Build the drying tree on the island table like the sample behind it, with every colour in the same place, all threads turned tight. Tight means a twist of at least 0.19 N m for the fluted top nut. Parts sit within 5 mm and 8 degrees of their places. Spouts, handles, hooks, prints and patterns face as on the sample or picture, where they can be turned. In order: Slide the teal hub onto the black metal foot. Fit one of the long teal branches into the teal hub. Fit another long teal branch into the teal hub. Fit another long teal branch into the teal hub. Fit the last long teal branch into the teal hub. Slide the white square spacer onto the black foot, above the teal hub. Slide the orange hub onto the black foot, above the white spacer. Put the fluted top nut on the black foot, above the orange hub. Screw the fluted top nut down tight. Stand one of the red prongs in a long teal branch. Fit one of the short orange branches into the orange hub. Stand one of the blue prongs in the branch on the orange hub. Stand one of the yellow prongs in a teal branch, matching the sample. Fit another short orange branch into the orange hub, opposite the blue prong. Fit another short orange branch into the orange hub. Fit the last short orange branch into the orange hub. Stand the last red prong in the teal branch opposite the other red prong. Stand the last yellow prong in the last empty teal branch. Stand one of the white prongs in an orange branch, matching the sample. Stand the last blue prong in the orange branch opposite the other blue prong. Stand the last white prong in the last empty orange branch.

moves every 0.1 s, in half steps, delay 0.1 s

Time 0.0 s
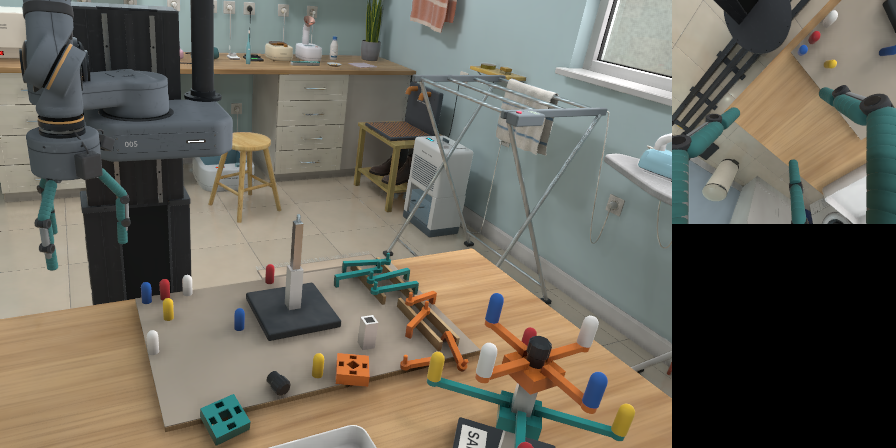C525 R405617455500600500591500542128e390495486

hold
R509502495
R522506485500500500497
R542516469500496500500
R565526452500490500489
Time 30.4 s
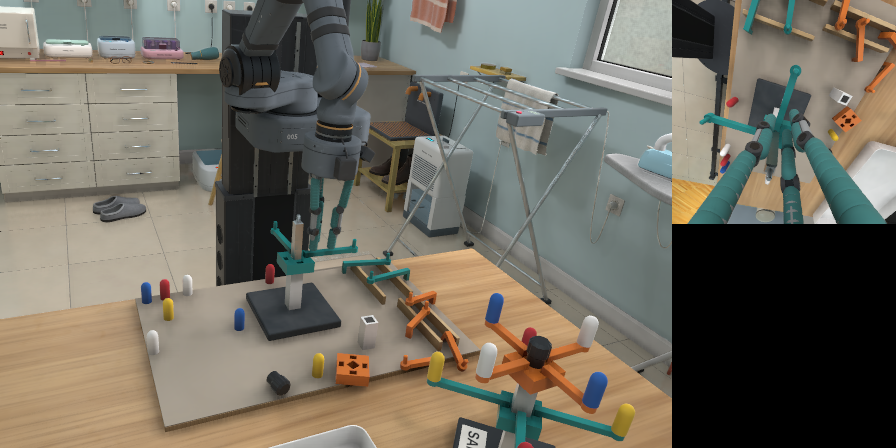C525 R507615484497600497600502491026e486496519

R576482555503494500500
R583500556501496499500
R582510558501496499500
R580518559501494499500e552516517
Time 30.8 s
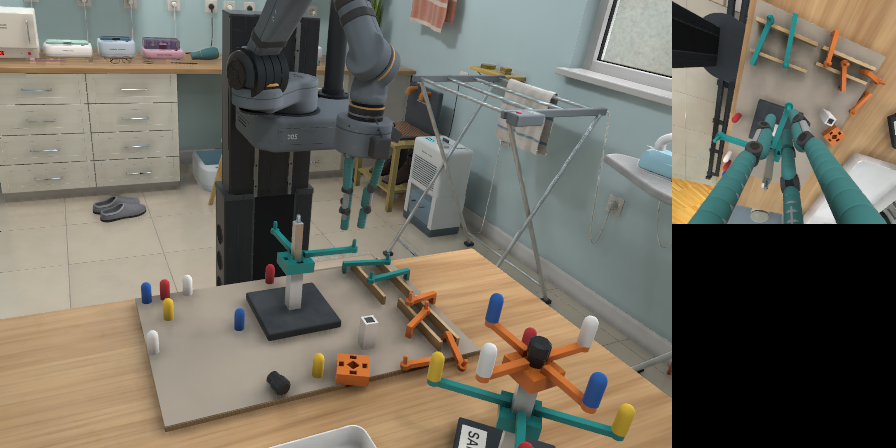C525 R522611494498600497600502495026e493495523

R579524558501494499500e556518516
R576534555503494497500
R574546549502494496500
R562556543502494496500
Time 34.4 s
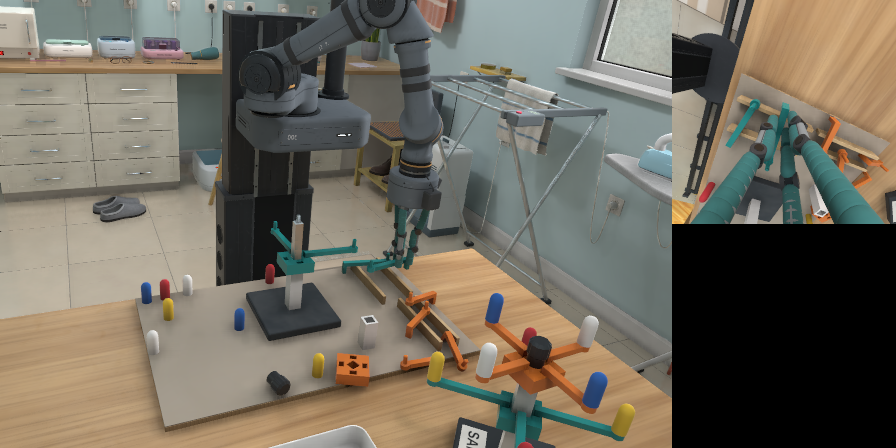C525 R549638517502600499600498504018e521509527

R419430513500504500500
R408440516501504499500
R403448514503504500500
R401456514501504501500e396462527
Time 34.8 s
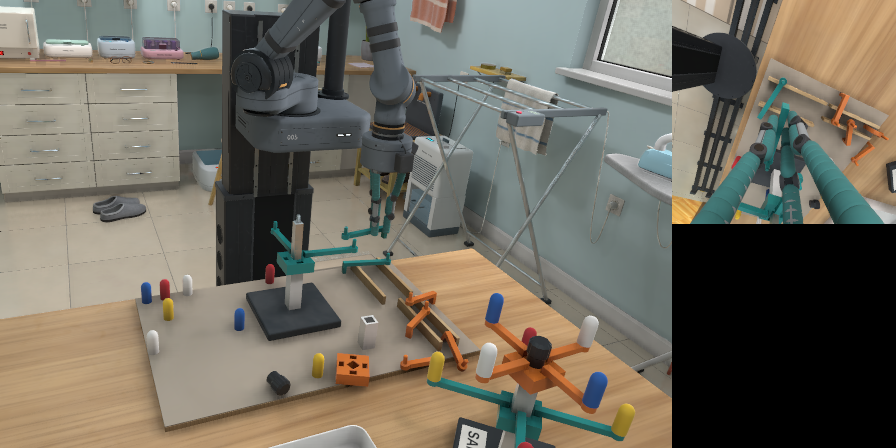C525 R533624519504600498600496503018e505498531

R398460514501504501500e388474539
R396460510500504500500e386478542
R397460501501504499500e391480542
R400462484e400486539
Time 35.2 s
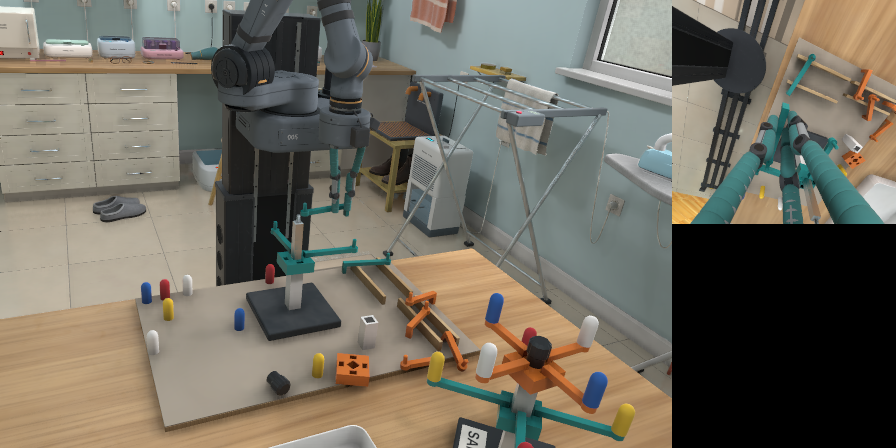C525 R508614521505600498600495499018e475490541

R408462466501504501500e417490531
R418466442500504500500
R434470422500504500500
R453476404500504500500
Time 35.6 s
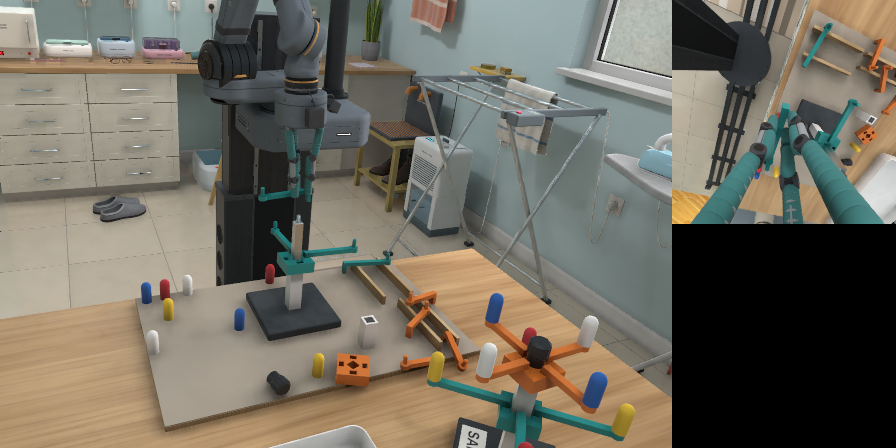C525 R491606515506600499600494497018e462489546

R471484393499504501500
R482490388499504501500
R488496388497504500500
R489508392
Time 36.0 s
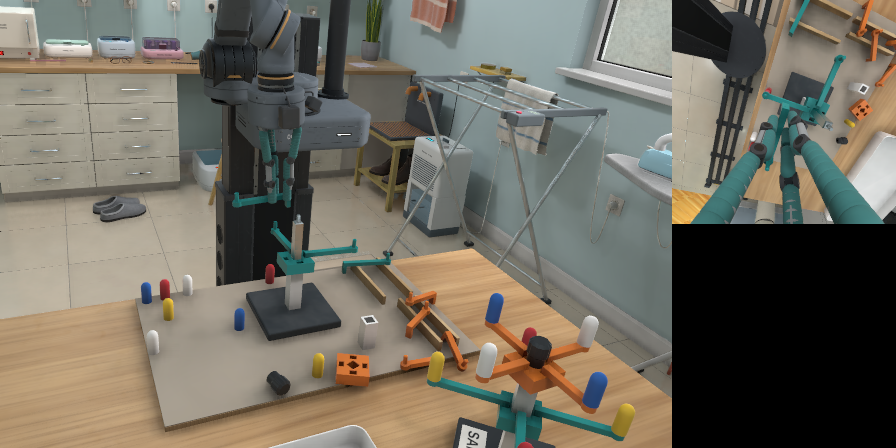C525 R483602490507600500600493494018e460493531

R490522402497502500500
R496546435497504500500
R504564472
R516558499
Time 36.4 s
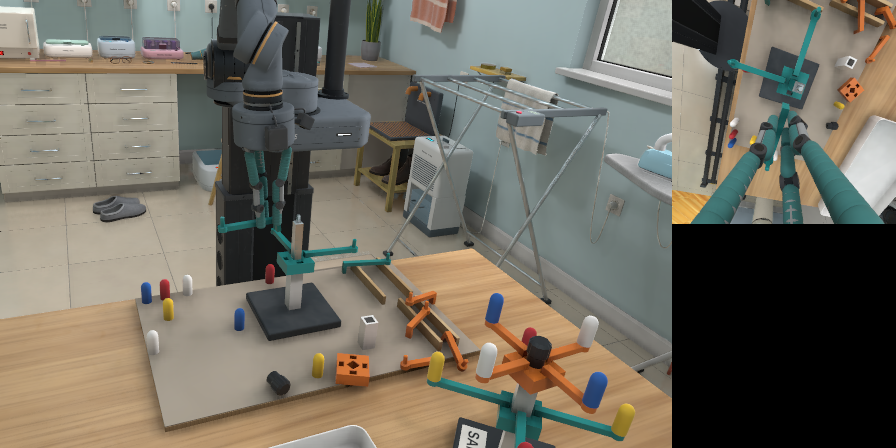C525 R481609473507600499599493492018e463500517

R522538509497502500500
R518520508
hold
hold
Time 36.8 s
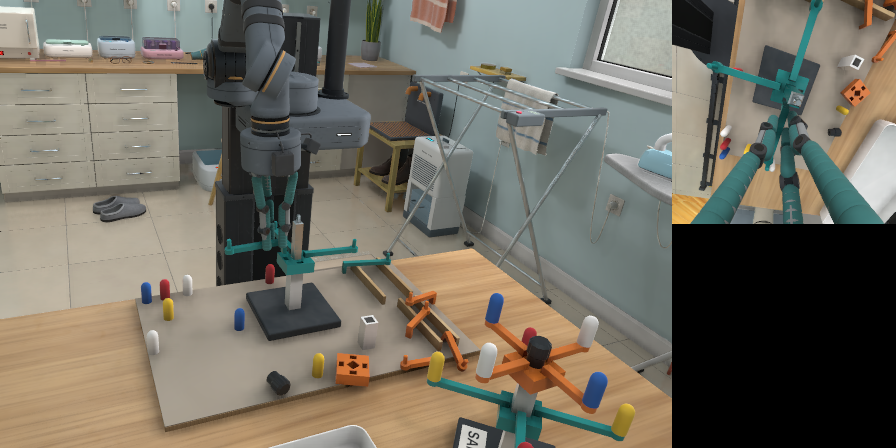C525 R485616474507600498599493491018e465502516

hold
R503508500
R506516500503500500500
R506518500
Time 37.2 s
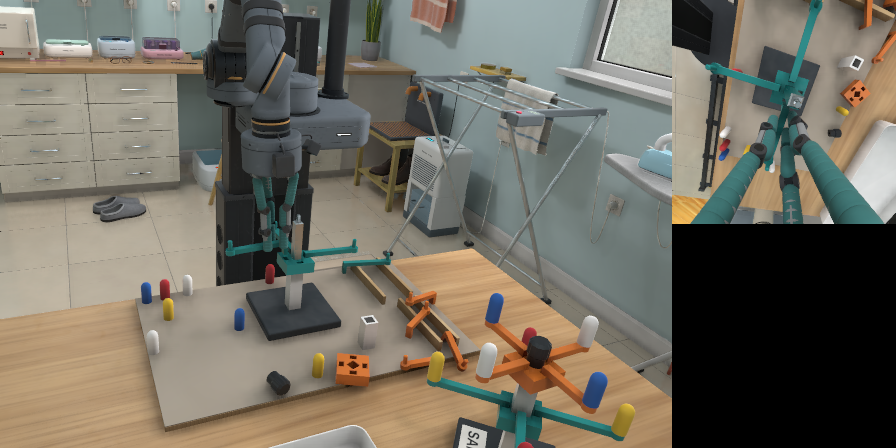C525 R485617474507600498599493491018e466503515

R501516499e502514493
R500516500499500501500e501514499
R499516501
R500514500499500501500
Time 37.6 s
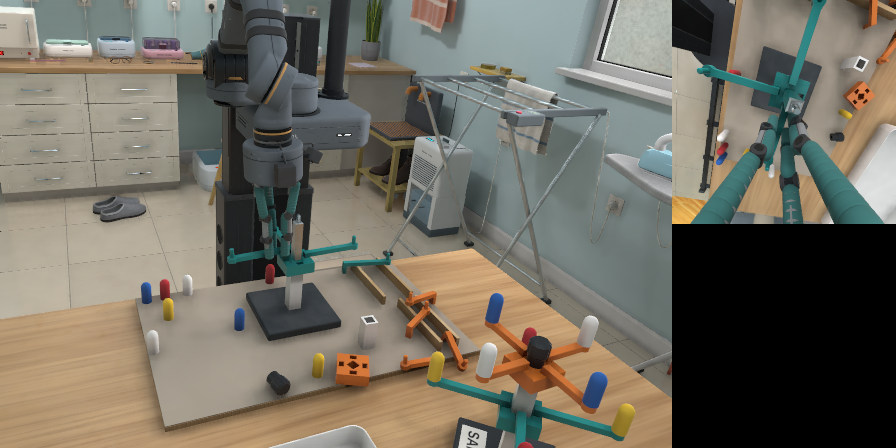C525 R485620474507600499599493491018e466505514

hold
hold
R500514500501500501500
R500522500503500503500
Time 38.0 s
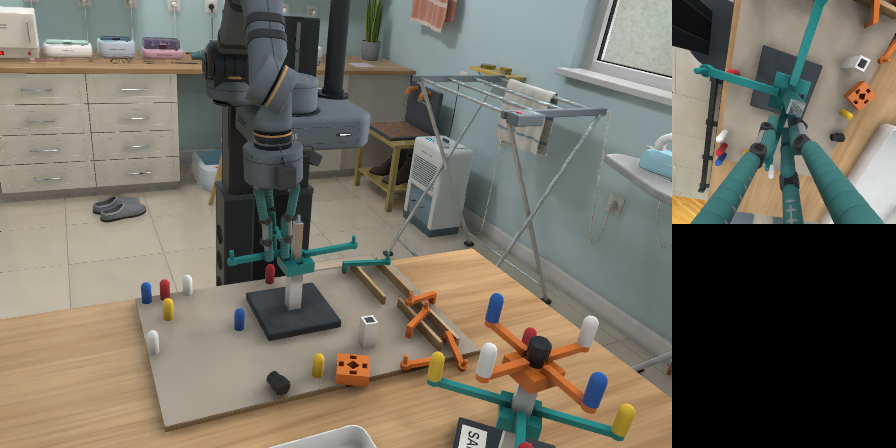C525 R485621474507600499599493491018e466506513

R501526499
R501524499503500503500
R500512500
R500502500501500501500
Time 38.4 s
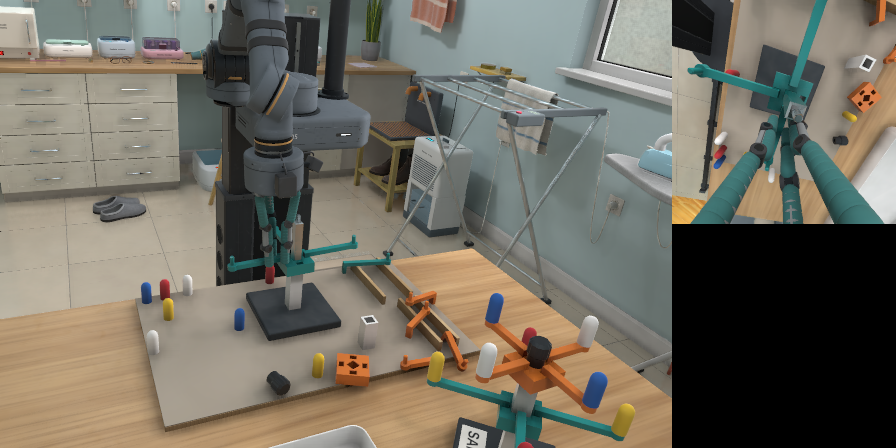C525 R486624474506600501599494491018e467508511

R500500500
hold
hold
R500500500500500500510
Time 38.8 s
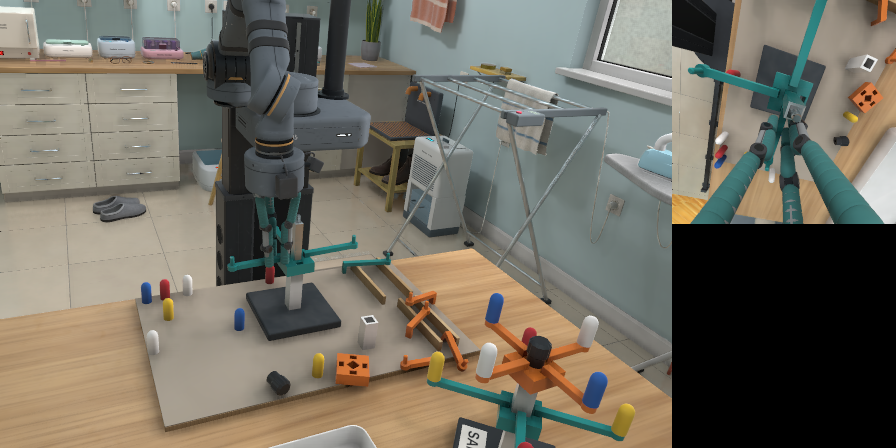C525 R486624474505600501599495491018e468508511

R500500500500500500508
hold
hold
R500490500
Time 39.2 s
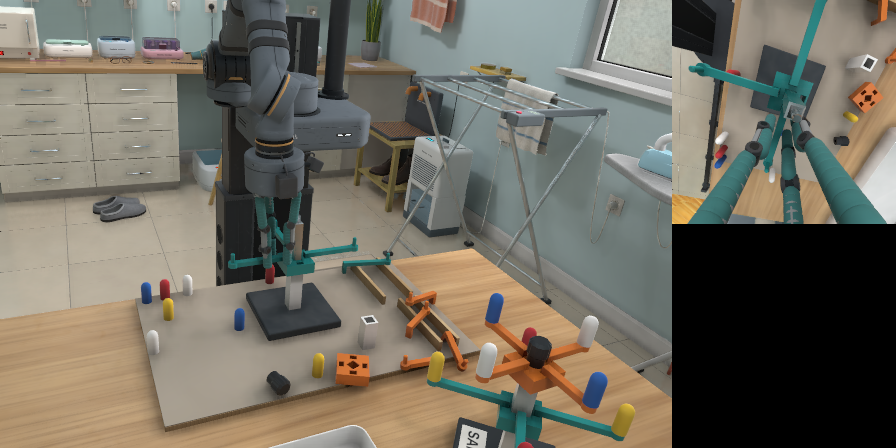C525 R486624474505600501599495491026e468508511

R500472500
R500444500
R500418500
R500402500
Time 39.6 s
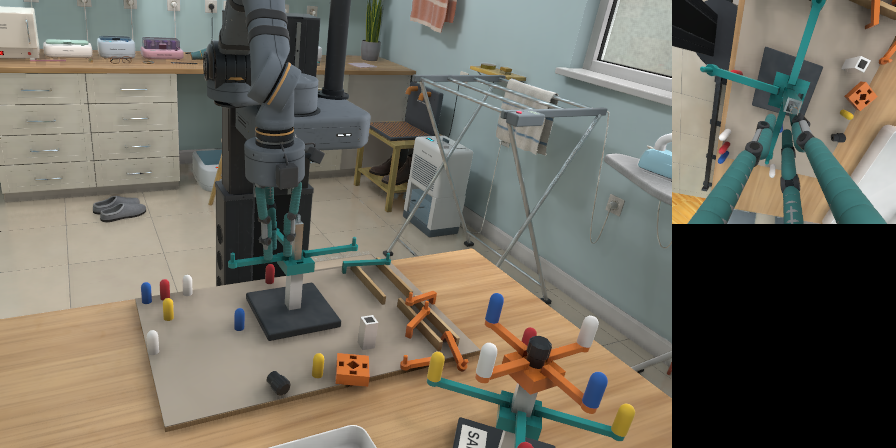C525 R486615474505600501599495491026e466501516

R500398500
R503398503
R508402509
R521430522
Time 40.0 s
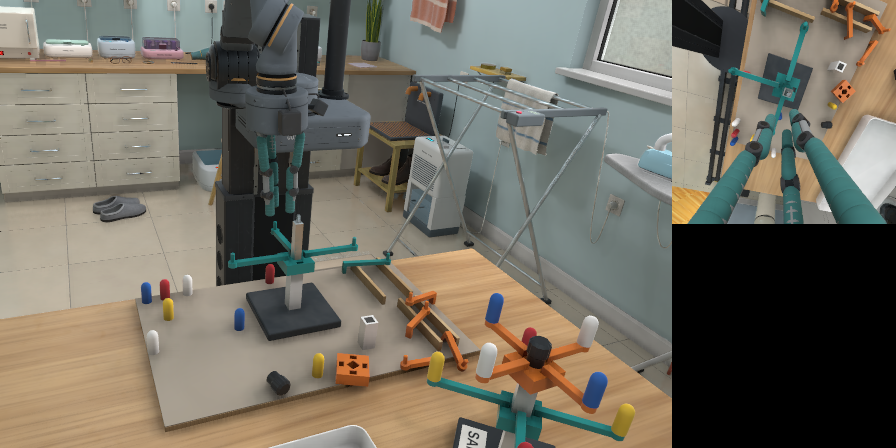C525 R486592474506600501599494491026e464493525

R534474539501502501500
R544518552501504501500
R549552558501506501500
R551570560501506501500
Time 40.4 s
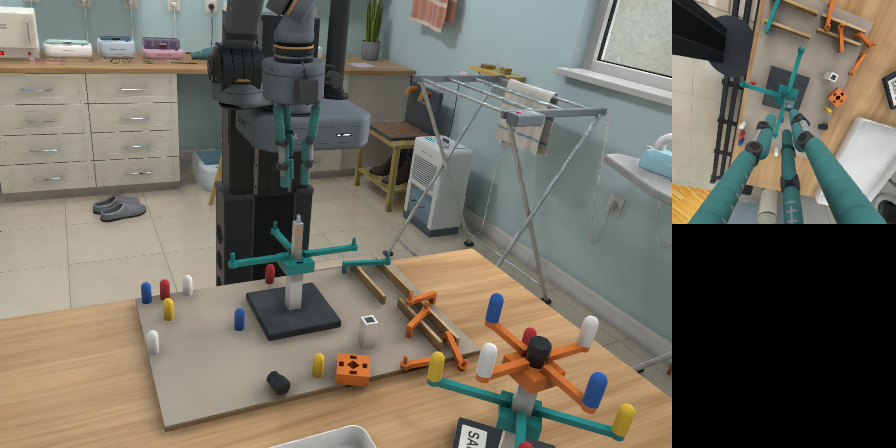C525 R494590483505600501599495489026e467491531

R551574560500506503500
R549574558500508503500e538520497
R549574558500508500500
R546574561500506500500
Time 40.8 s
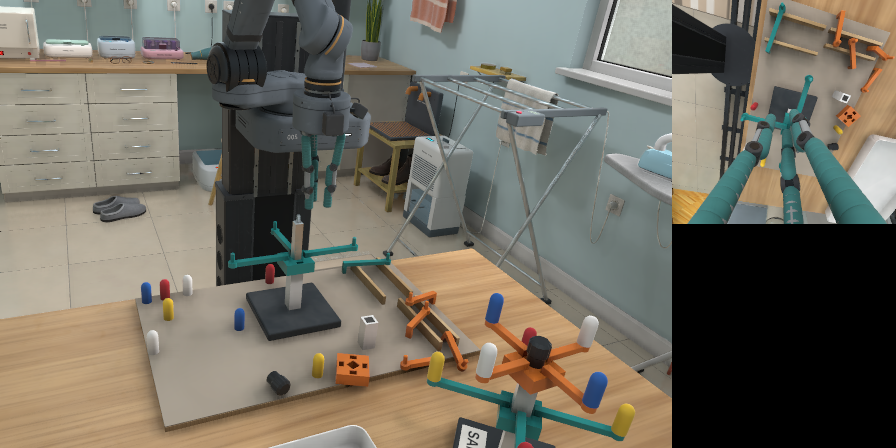C525 R505606496502600501599498483026e476495530

R548574559500506500500
R552574558500508500500
R551574560499508501500
R548574559499506501500
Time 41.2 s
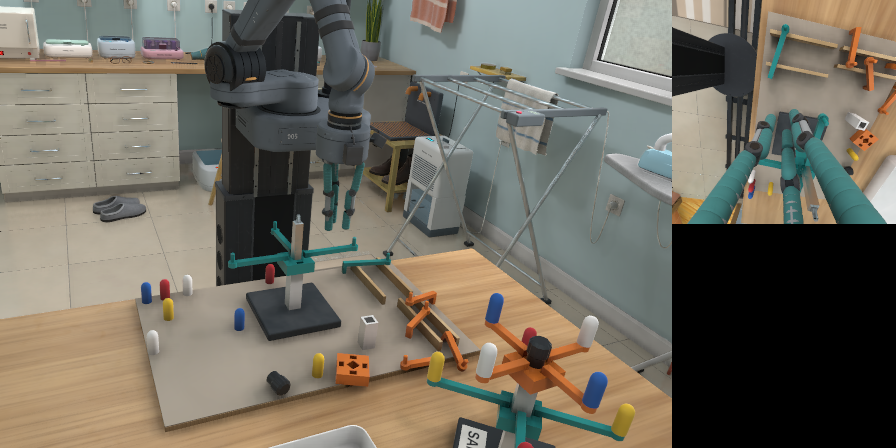C525 R516623509501600500598499478026e491501530

R546572555500506500500
R540564545499506499500
R526550530
R514530517
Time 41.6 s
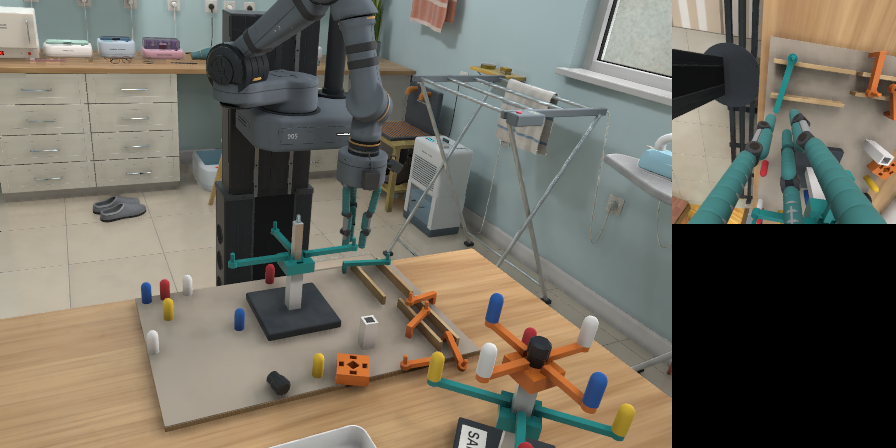C525 R525638521500600499597500474026e504511532

R505510506501500499500
hold
hold
R500500500
